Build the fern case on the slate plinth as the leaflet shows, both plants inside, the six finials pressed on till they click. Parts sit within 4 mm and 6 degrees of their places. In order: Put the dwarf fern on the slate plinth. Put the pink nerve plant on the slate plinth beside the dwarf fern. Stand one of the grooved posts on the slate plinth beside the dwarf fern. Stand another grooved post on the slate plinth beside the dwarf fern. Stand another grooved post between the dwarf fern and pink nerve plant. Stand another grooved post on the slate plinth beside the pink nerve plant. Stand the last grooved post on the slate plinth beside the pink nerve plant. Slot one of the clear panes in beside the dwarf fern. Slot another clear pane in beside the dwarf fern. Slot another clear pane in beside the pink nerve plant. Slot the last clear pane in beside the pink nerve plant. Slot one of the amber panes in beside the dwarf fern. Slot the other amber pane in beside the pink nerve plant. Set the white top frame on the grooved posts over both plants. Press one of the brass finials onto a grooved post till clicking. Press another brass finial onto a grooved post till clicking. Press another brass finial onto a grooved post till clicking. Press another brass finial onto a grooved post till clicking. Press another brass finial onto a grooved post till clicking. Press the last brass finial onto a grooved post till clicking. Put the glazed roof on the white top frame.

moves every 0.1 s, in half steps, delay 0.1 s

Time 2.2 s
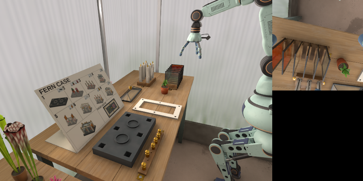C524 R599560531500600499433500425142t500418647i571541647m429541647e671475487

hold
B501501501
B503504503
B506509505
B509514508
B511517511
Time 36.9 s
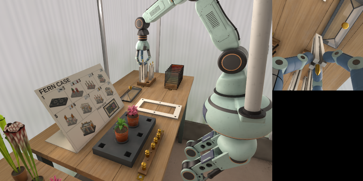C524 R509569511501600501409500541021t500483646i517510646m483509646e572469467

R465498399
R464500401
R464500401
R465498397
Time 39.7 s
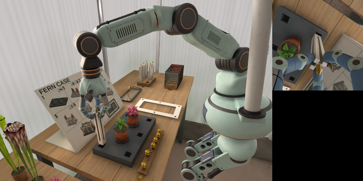C524 R462579372499600501409499541022t500483646i517510646m483510646e539501408

hold
hold
R498504500
R496510500
R498518500500500502500
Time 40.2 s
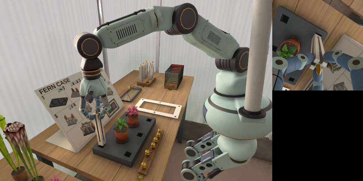C524 R462580371499600501409499541022t500483646i517510646m483510646e539502408

R502522502500498504500
R506522503498498504500i491498496
R506522501
R502514500
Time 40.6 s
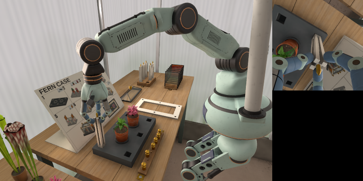C524 R462584372497600500408497540022t500483646i517510646m483510646e539501409

R500504500500500502500i492498497
hold
hold
R500500500t500501500i494499498m506499498
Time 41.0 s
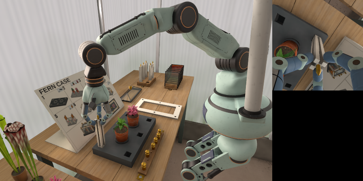C524 R462586372496600500408497540022t500483646i517510646m483510646e540500409

Ri498500499m502500499
Rt500499500i501501500m499501500
Rt500497500i503501500m497502500
Rt500494500i504502500m496502500
Rt500491500i507504500m493504500
Rt500492500i504503500m495502500
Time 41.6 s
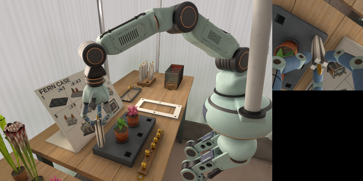C524 R462586372496600500408497540032t500477646i521513646m479513646e540500409

Ri503501500
hold
hold
hold
R500480500
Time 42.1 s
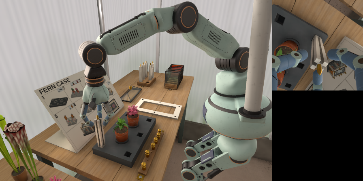C524 R462586372496600500408497540040t500472646i524514646m476514646e540500409

R500458504
R504436518
R511426539
R518446570500500498500
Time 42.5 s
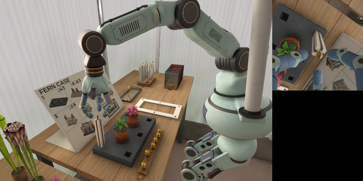C524 R463576374496600500408496540040t500472646i524514646m476514646e541497411

R524478594
R525494607
R527496607
R529498605
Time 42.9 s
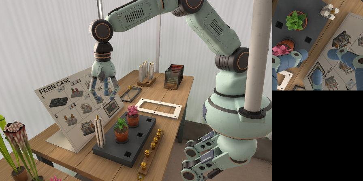C524 R468571395497600500408497540040t500472646i524514646m476514646e548485422

R529498605
R527498607
R527498605
R527498605
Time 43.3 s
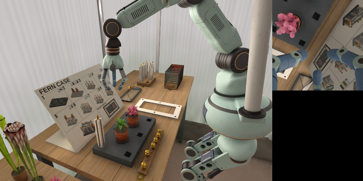C524 R474570418497600499408497540040t500472646i524514646m476514646e554476433

R527496607500500498500
R527498605500502496500
R527498607
R527498605
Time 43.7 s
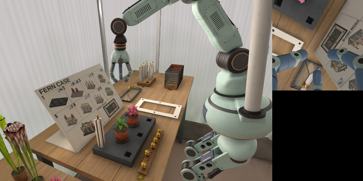C524 R479570442498600499409499541040t500472646i524514646m476514646e559472442

R527498605
R527498605
R527498605502500498500
R527498605
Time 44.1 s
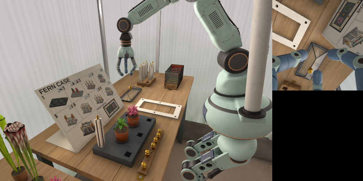C524 R485569465498600499409499541040t500472646i524514646m476514646e563470450

R527498605
R529498607
R529498609
R527498607
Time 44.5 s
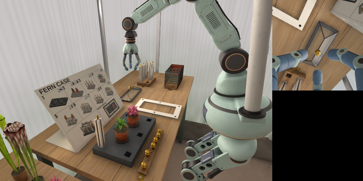C524 R491569489499600499409499541040t500472646i524514646m476514646e565471458

R527498605502500498500
R527498605
R527498605
R527498605500500498500
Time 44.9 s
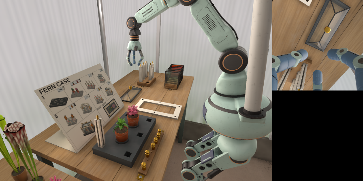C524 R496568513499600499409499541040t500472646i524514646m476514646e565474467

R527498603
R527500603
R527502603
R527514601
